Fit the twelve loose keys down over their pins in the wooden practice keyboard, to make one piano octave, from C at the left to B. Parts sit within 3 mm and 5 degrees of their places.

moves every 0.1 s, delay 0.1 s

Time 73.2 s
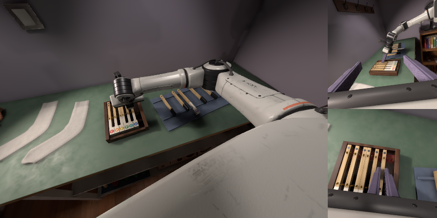C550 R452615352479584549593501538011e540552329 L386560271570512570569514429128e390582177 E473550

hold
hold
R500507501500500500510
R500507501500500500505
hold
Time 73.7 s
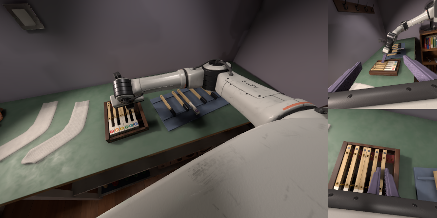C550 R452615352479584550593501538011e540552329 L386560271570512570569514429128e390582177 E473550

hold
hold
hold
R500495499
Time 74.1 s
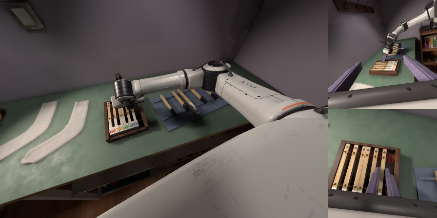C550 R452617352479584550593500538016e540553328 L386560271570512570569514429128e390582176 E473550

R500490500
R501479501
R503467501
R514467504500499499505
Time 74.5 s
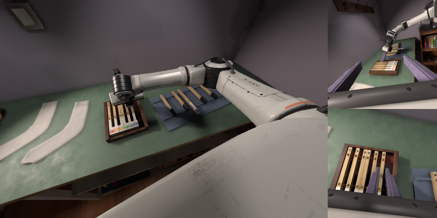C550 R452610352479584550593501538016e541551329 L386560271570512570569514429128e390582176 E473550

R532480509499499499500e533485506
R545491513499498500500
R549497514499498500500
R550500514499499499500
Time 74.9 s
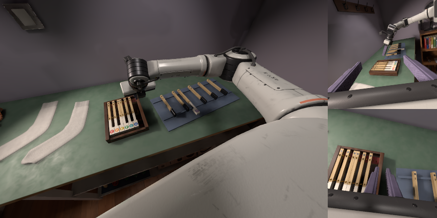C550 R467602357478585549592501540021e554545331 L386560271570512570569514429128e390582176 E473550

R549501514499499499500
R549501514499498499500
R550501514499498499500
R550500514
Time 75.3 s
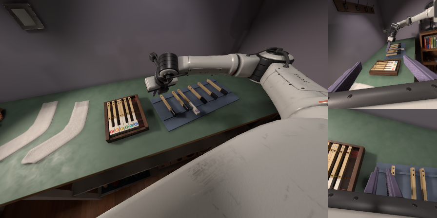C550 R489602363478585547591500542021e577544328 L386560271570512570569514429128e390582176 E473550

R550500514499499499500e543492480
R550501514499498499500
R549500514499498500500
R548502513499498500500
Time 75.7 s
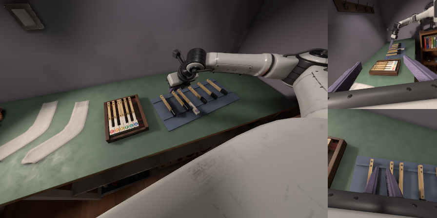C550 R512603370477586546589500545021e597541319 L386561271570512570569514429128e390582176 E473550

R545503513
R534507510500499499500
R517512505
R505512502
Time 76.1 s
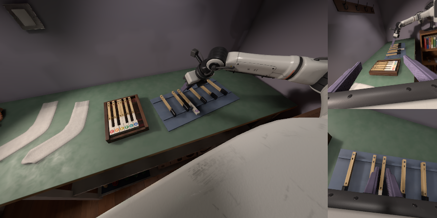C550 R529605375476586545588500547021e610540309 L386561271570512570569514429128e390582177 E473550

hold
R501501500
hold
hold
R500506500
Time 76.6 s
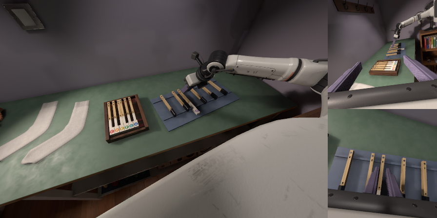C550 R529607375477586545588500547021e610541308 L386561271570512570569514429128e390582176 E473550

R500512499
R500517499
R500518500
R500516500
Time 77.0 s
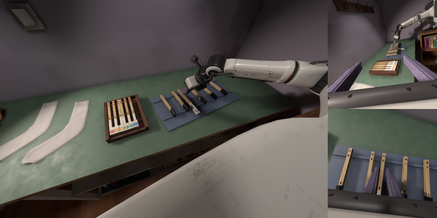C550 R529612375477586545588500547021e610542309 L386561271570512570569514429128e390582176 E473550

R500512500
R500507500
R499503500
hold
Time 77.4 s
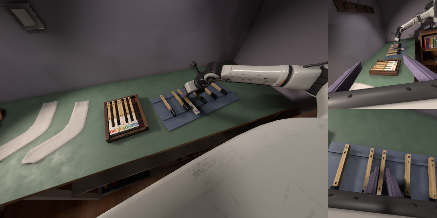C550 R529617375477586545588500547021e610543309 L386561271570512570569514429128e390582176 E473550

hold
R501500500499500500479
hold
R500500500500500500500
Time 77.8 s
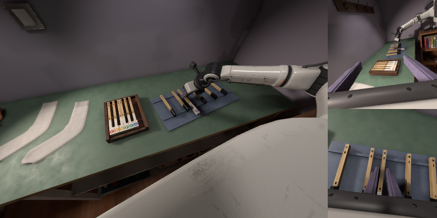C550 R529618375477587544588500547021e609543309 L386561271570512570569514429128e390582176 E473550

hold
hold
hold
R500494500
R500485500
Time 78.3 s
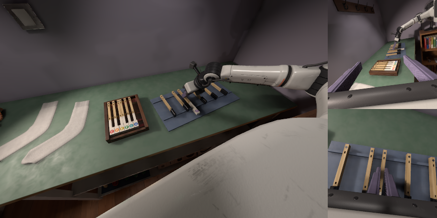C550 R529618375477587544588500547011e609543309 L386561271570512570569514429128e390582176 E473550

R500473500
R496464499
R482467495500501500500e492492509
R467476491e480495519
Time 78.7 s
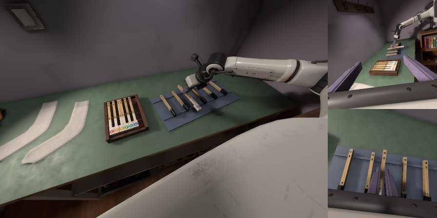C550 R529607374476587544588500547011e610541309 L386561271570512570569514429128e390582176 E473550

R456487489500502500500e471500525
R451496487500502500500e465503527
R449500486500502500500
R449501486
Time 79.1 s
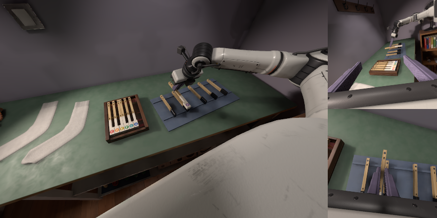C550 R511600369478587545590500544011e598540319 L386561271570512570569514429128e390582176 E473550

R450500486500502500500
R450500486
R450500486501501501500e451502514
R450500486501502501500e451500511
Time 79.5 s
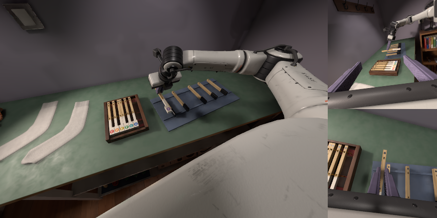C550 R488600363480587545591500542011e577542328 L387561271570512570569514429128e390582176 E473550

R450500486500502500500e449499508
R451501487500502500500
R459507489
R471515491
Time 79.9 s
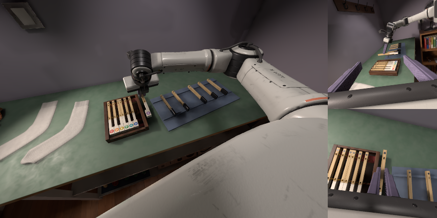C550 R466600356481587546592499539011e554542331 L387560271570512570569513429128e390582176 E473550

R485518495500500501500
R495515499
R500509500
hold
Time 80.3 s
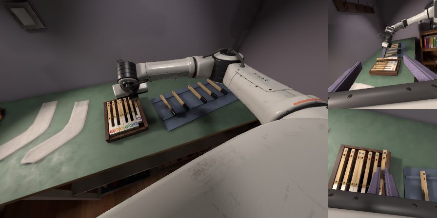C550 R458607354481587546592500538011e546546330 L386560271570512570569514429128e390582176 E473550

R500500500
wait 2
R500501500
R500503500
R500504500
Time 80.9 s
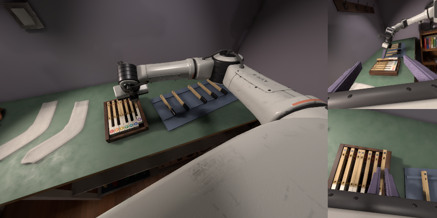C550 R458608354481587546592500538011e546546330 L386560271570512570569514429128e390582176 E473550

R500505500
R500506500
R500507500
R500508500
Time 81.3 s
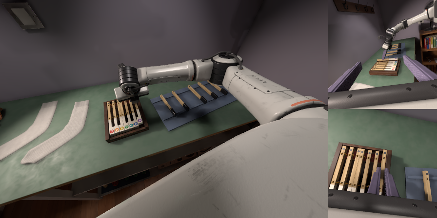C550 R458610354481587546592500538011e546547330 L386560271570512570569514429128e390582176 E473550

R500509500
R500508500500501499500
R500506500
R500503500500500500500
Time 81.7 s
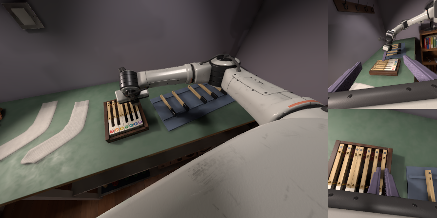C550 R458614354482587546593499538011e545549330 L386560271570512570569514429128e390582176 E473550

hold
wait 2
R500500500500500500510
R500500500500500500505
hold
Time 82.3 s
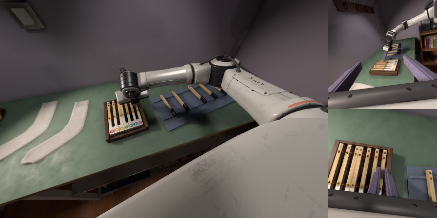C550 R458614354481587546593500538011e545550330 L386560271570512570569514429128e390582176 E473550

hold
hold
hold
R500496500
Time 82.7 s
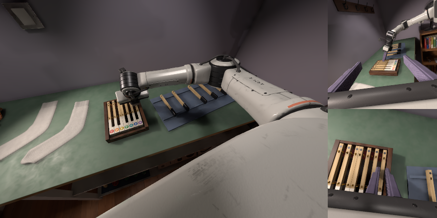C550 R458614354481587546593500538016e545550330 L386560271570512570569514429128e390582176 E473550

R500489500
R504479499
R511469498499500500500
R524472496498499500505
